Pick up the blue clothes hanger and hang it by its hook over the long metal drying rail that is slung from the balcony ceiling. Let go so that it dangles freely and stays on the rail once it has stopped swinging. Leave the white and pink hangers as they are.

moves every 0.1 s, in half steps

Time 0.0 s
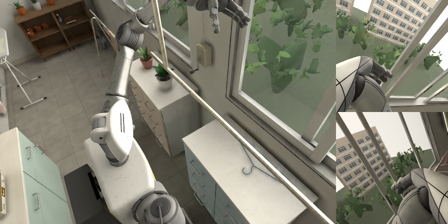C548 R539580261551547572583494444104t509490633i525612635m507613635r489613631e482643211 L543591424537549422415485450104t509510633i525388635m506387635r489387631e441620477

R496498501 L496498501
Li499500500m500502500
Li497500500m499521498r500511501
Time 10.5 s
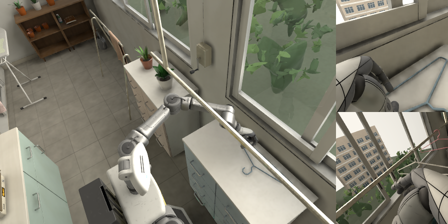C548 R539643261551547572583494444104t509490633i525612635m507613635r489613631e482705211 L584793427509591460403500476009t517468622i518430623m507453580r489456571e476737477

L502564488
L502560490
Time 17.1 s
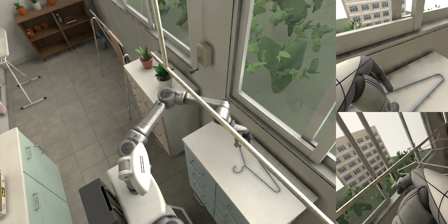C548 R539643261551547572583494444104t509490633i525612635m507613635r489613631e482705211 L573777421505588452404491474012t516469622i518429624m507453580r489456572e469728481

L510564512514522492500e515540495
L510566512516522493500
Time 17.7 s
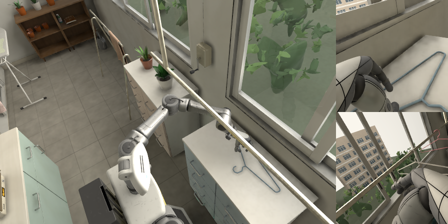C548 R539643261551547572583494444104t509490633i525612635m507613635r489613631e482705211 L576798424502593464400500495011t516469622i518429624m507453580r489456572e472741480

L501558504
L498548502
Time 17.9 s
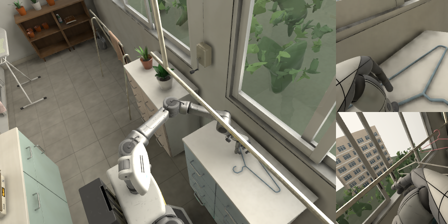C548 R539643261551547572583494444104t509490633i525612635m507613635r489613631e482705211 L576805424501593464400500495011t517468622i518429624m507453580r489456572e473745479

L497540504
L500530502502500498500
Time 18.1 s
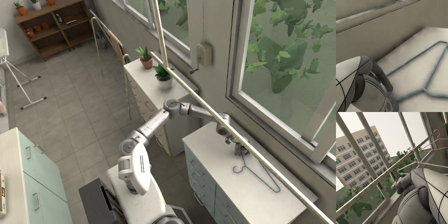C548 R539643261551547572583494444104t509490633i525612635m507613635r489613631e482705211 L576809425502593464400500495011t517468622i518429624m507453580r489456572e473748479

L498522502
L498514500
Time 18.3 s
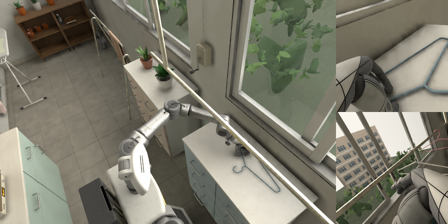C548 R539643261551547572583494444104t509490633i525612635m507613635r489613631e482705211 L576812425502593464400500495011t517468622i518429623m507453580r489456572e473749479

hold
Li500499500
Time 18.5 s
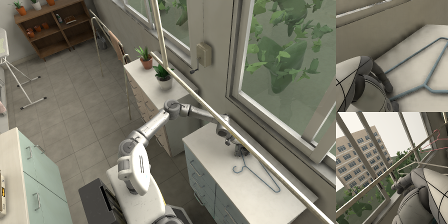C548 R539643261551547572583494444104t509490633i525612635m507613635r489613631e482705211 L576812425502593464400501495011t517468622i518429623m507453580r489456572e473750479

Lt500497500i500502500r500500499
Lt501494499i501506498m500500497r500500497
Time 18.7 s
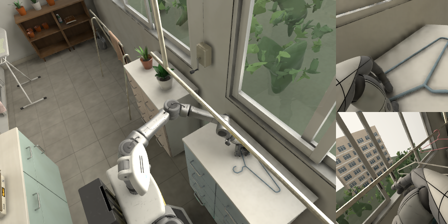C548 R539643261551547572583494444104t509490633i525612635m507613635r489613631e482705211 L576812425502593464400501495010t517468621i518429623m507453580r489456571e473750479

Lt501487497i502513496
Lt502480493i504520491m500500496r500500497
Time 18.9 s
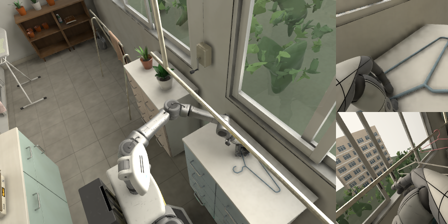C548 R539643261551547572583494444104t509490633i525612635m507613635r489613631e482705211 L576812425502593465400500495002t518463620i519435621m507453578r489456569e473750479

Lt502475490i504523487m500500497r500500497
Lt502479491i503519489m500500497r500500497
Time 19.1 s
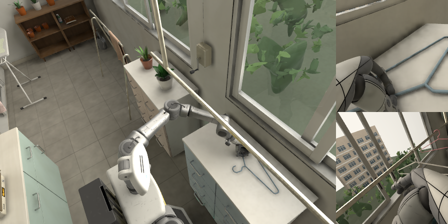C548 R539643261551547572583494444104t509490633i525612635m507613635r489613631e482705211 L576813425502593465400500495000t519457619i522440620m507453576r489456568e473750479

L498498500t502478491i502520489m500500497r500500497
L498488500t502478490i503521488m500500497r500499497
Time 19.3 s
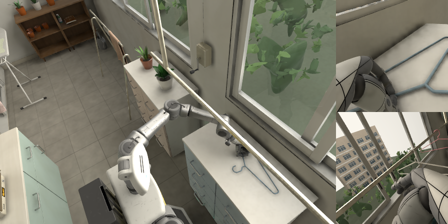C548 R539643261551547572583494444104t509490633i525612635m507613635r489613631e482705211 L576812425502593465400500495000t519457620i520441621m507453574r489456566e473750479

L498478500t502476489i504521487m500500497r500499497
L498470500t502477488m500500497r500499497
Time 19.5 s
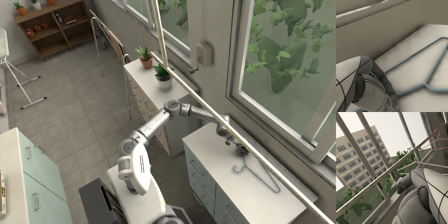C548 R540643261551547572583494444104t509490633i525612635m507613635r489613631e482705211 L576811425502594465400500495000t519457621i520441621m507453572r489456564e473749479

L496464499t501482492i503516490m500500497r500499497
L496454501t501488494i503512493m500500497r500499497
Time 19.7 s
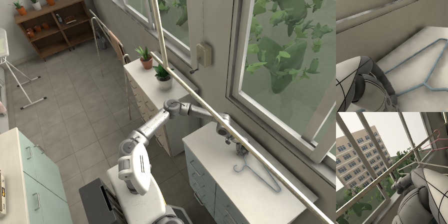C548 R539643261551547572583494444104t509490633i525612635m507613635r489613631e482705211 L576808425502594465400500495000t519457621i520441622m507453570r489455562e473747479

L498442502t500491496i501509495m500499497
L498430502t501491496i500509495r500499499
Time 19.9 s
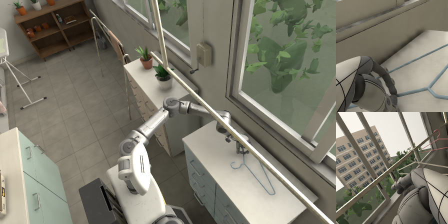C548 R539643261551547572583494444104t509490633i525612635m507613635r489613631e482705211 L576802425502593465400500495000t519457621i524441622m507453568r489454560e473744480

L496420499t500491496m500498499
L498408500t501489496i501511495m500499500
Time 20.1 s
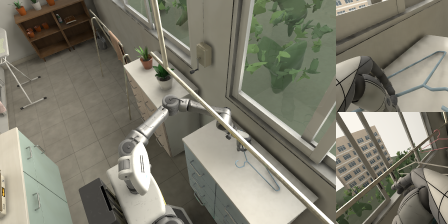C548 R539643261551547572583494444104t509490633i525612635m507613635r489613631e482705211 L576794425502594465400500495000t519457621i520441622m507452567r489454560e472740480

L498402500t501489496e500448498
L498402502t501489496e501446496
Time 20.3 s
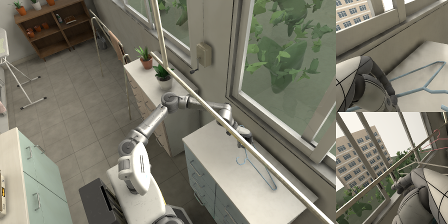C548 R539643261551547572583494444104t509490633i525612635m507613635r489613631e482705211 L576784425502594465400500495000t519457622i519441623m507451567r489454560e472734480

L496408501t501489495i502511494
L498420502t501489495
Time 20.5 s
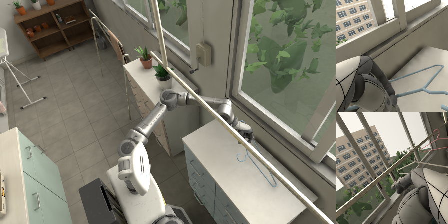C548 R539643261551547572583494444104t509490633i525612635m507613635r489613631e482705211 L576775425502594465400500495000t519457622i519441623m507451567r489454560e472729480

L496442499
L498468500t501489495
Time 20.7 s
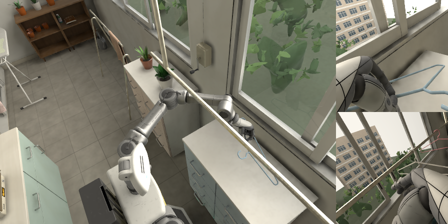C548 R539643261551547572583494444104t509490633i525612635m507613635r489613631e482705211 L576768425502594465400500495000t519457622i519441623m507451567r489454560e472726480

Lt501489495
Lt501489495
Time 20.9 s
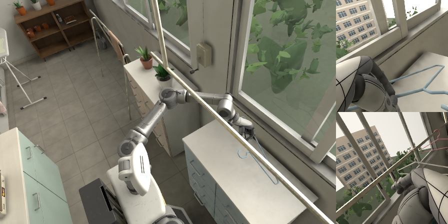C548 R539643261551547572583494444104t509490633i525612635m507613635r489613631e482705211 L576767425502594465400500495000t519457622i519441623m507451567r489454560e472725479

Lt501489495
L494494499498498502500t501489495
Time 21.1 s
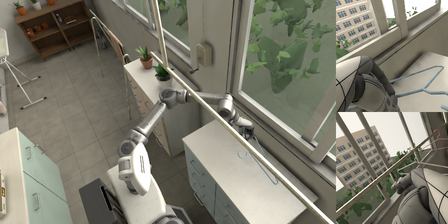C548 R539643261551547572583494444104t509490633i525612635m507613635r489613631e482705211 L576767425502593465400500495000t519457622i519441623m507451567r489454560e472725479

L487482494491490503500t501489495
L478468488487480506500t501489495
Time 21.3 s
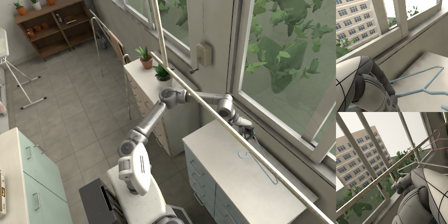C548 R539643261551547572583494444104t509490633i525612635m507613635r489613631e482705211 L576766424502593462400499492000t519457622i519441623m507451567r489454560e471725480

L471458482482474507500t500489495
L465452477480472509500t500489495i502511493
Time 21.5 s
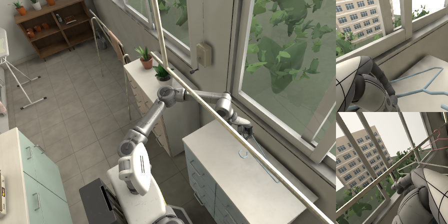C548 R539643261551547572583494444104t509490633i525612635m507613635r489613631e482705211 L573762422503590457402496483000t519457622i519441623m507451567r489454560e469721480

L461450470480472511500t501487494i503514492
L455450467479470513500t501488495i503512493
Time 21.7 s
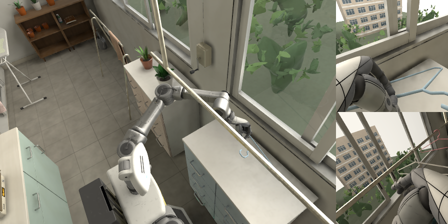C548 R539643261551547572583494444104t509490633i525612635m507613635r489613631e482706211 L569757419505587451404491474000t518457622i519441623m507451567r489454560e467717481

L450450464478470510500t501488495
L448450464478470510500t501485493i503515490
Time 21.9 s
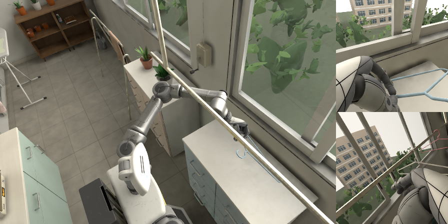C548 R539643261551547572583494444104t509490633i525612635m507613635r489613631e482706211 L565752415508583445408485464000t519456622i523441623m507451567r489454560e464713481

L444450461478470510500t501482491i500518488e472450499
L443450457478468508500t502480490i501520486
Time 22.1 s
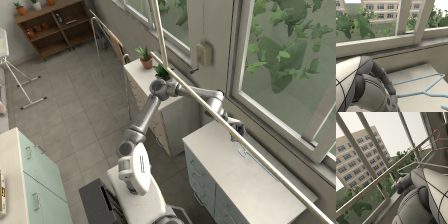C548 R539643261551547572583494445104t509490633i525612635m507613635r489613631e482705211 L559747411511579440413479456000t519457622i520441623m507451567r489454560e461708481

L441452457478468508500t503477488i505522484
L439452456480468509500t503474485i505525481
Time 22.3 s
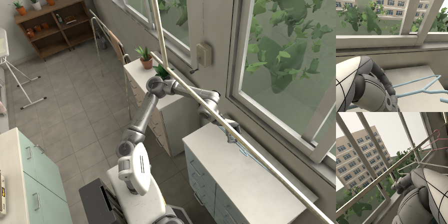C548 R539643261551547572583494444104t509490633i525612635m507613635r489613631e482705211 L554742406517575436419473447000t518457622i520441623m507451567r489454560e458702481

L439452456481468507500t503474486
L437452456479468504500t503474486i506524482
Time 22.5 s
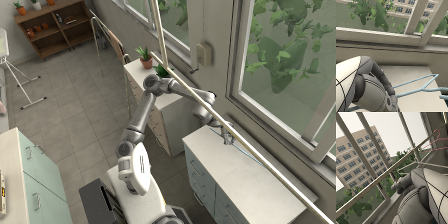C548 R539643261551547572583494444104t509490633i525612635m507613635r489613631e482705211 L548737402523571433427467440000t518457622i520441623m507451567r489454560e455697480

L437454456479468502500t503474486
L436454458479468502500t503474485
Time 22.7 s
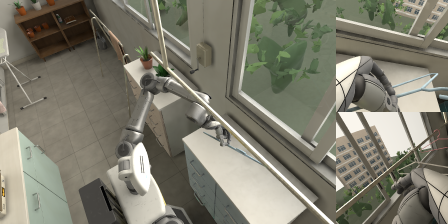C548 R539643261551547572583494445104t509490633i525612635m507613635r489613631e482705211 L542732397530566431434462435000t518457622i519441623m507451567r489454560e452693479

L438454458480468500500t503474485e473450481
L442454461480468498500t503474485e473448479
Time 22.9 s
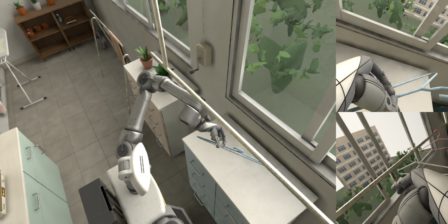C548 R539643261551547572583494444104t509490633i525612635m507613635r489613631e482705211 L536727393538561430442457431000t518457622i519441623m507451567r489454560e449688477

L444454461480468496500t503474485e476450475
L448454462478468496500t503474485e480452474
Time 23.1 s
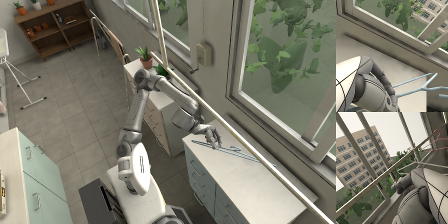C548 R539643261551547572583494444104t509490633i525612635m507613635r489613631e482705211 L531722389547555431450453427000t518457622i519441623m507451567r489454560e446682475

L452452465478468496500t503474485e483452469
L457450466480468496500t503474485e486450465
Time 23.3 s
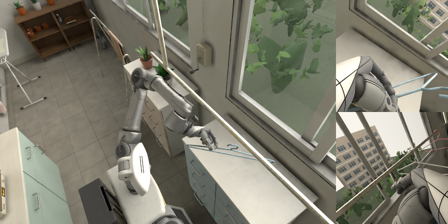C548 R539643261551547572583494444104t509490633i525612635m507613635r489613631e482705211 L527717385556549433458448426000t518457622i519441623m507451567r489454560e444677472

L465448469480468496500t502478488i505521485e489452461
L471446470480468496500t502479489i505520486
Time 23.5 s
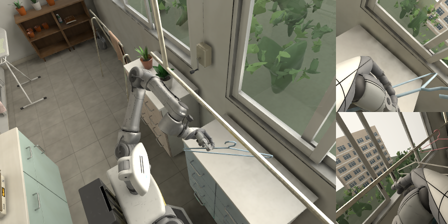C548 R539643261551547572583494444104t509490633i525612635m507613635r489613631e482705211 L523712382564544437466443425000t518457622i519441623m507451567r489454560e443672468

L479442472480468496500t501482491i504518488
L485440473480468496500t502479489i505520486
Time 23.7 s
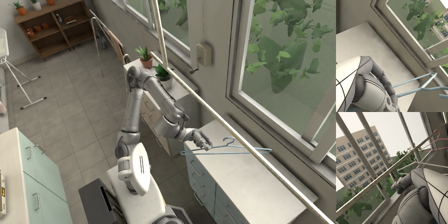C548 R539643261551547572583494444104t509490633i525612635m507613635r489613631e482705211 L521706379572539442474438426000t518457622i519441623m507451567r489454560e442667463

L491440472478468496500t502477488i505522484
L495444471478466496500t503474485i506524481
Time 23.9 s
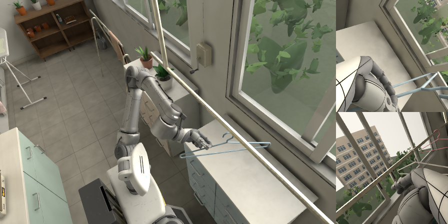C548 R539643261551547572583494444104t509490633i525612635m507613635r489613631e482705211 L521700376579534448481433428000t518457622i519441623m507451567r489454560e442663458

L501446472480466496500t503474485
L505446470480468496500t503474485e505460438
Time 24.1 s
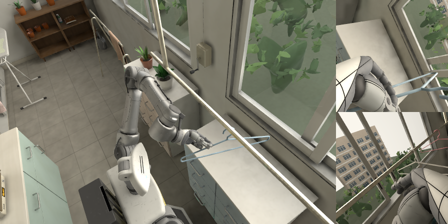C548 R539643261551547572583494444104t509490633i525612635m507613635r489613631e482705211 L522694374585530456490428431000t518457622i519441623m507451567r489454560e443659453

L507448471480468498500t503474485
L509452473480468498500t502477488i505522484
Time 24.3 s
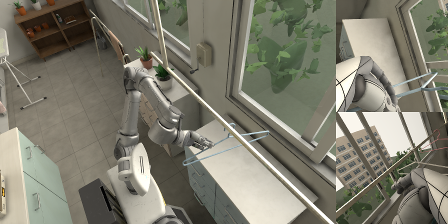C548 R539643261551547572583494444104t509490633i525612635m507613635r489613631e482705211 L523689371590526464497423436000t518457622i519441623m507451567r489454560e443655446

L509456475480470496500t501479489i504520486
L508460479482472497500t501479489
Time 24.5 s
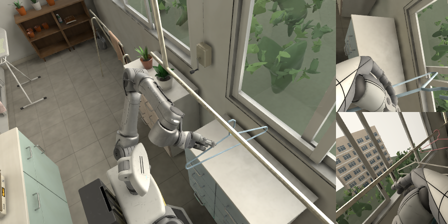C548 R539643261551547572583494444104t509490633i525612635m507613635r489613631e482705211 L524684368593524473503419441000t518457622i520441623m507451567r489454560e444652441

L505466485486476497500t501479489i504520486
L502476490490482498500t501482491i503518488
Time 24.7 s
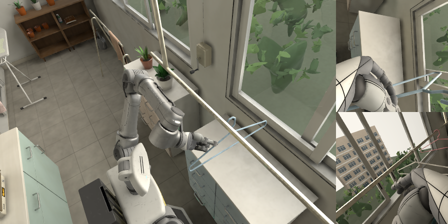C548 R539643261551547572583494444104t509490633i525612635m507613635r489613631e482705212 L525680367595522480508416446000t518457622i520441623m507451567r489454560e445650436

L499486496t501482491
Lt500487494i502513492m500500499r500499499
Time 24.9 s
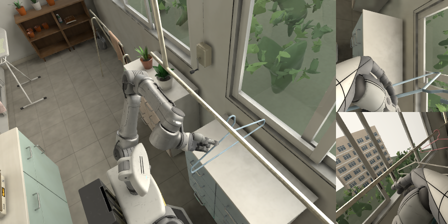C548 R539643261551547572583494444104t509490633i525612635m507613635r489613631e482705212 L526679366596521483510415448000t518457622i520441623m507451567r489454560e445650434

Lt500489495i502511493r500499500
Lt500489495m500501500
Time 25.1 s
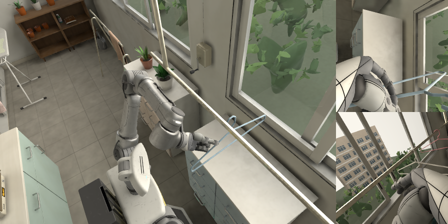C548 R539643261551547572583494444104t509490633i525612635m507613635r489613631e482705212 L526679366596521483510415448000t519457622i522441623m507451567r489453559e445650434

Lt500490495m500500501
Lt500489495
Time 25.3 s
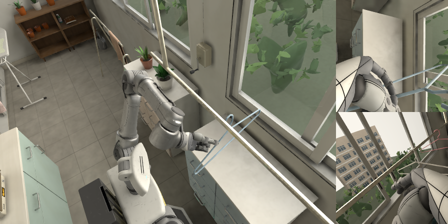C548 R539643261551547572583494444104t509490633i525612635m507613635r489613631e482705211 L526679366596521483510415448000t518457622i522441623m507452567r489453560e445650434

L498482500500502502500t500489495
L498464502499506506500t500489495
